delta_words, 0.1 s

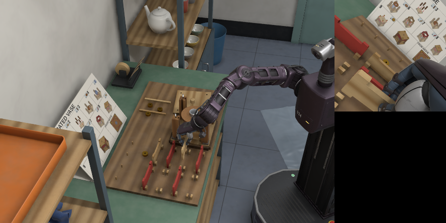R 22 1330 1278, 0 100 0, -96 0 27, 4, tips 12 30 104, 20 45 105, 5 46 105, -9 35 47, -18 35 43. Base. Camera 1468, -3 67 74, 100 4 0

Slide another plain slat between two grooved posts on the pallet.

R up 6 away 1 tipaway 0 close 4t501512496i499493497m500495498r500500500l500500500 B500500500
